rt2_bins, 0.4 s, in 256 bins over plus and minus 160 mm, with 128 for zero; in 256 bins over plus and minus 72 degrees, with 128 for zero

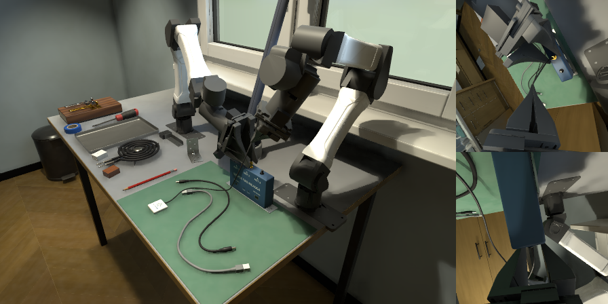R 152 171 106, -10 92 -37, -99 -10 0, 28. L 181 209 199, 37 -36 -86, -57 64 -51, 0. Camera 623 645 513, -56 -67 -49, -77 64 -1

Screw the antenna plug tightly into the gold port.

0 133 131 126 128 128 180 161 128 128 128 128 128 128 255
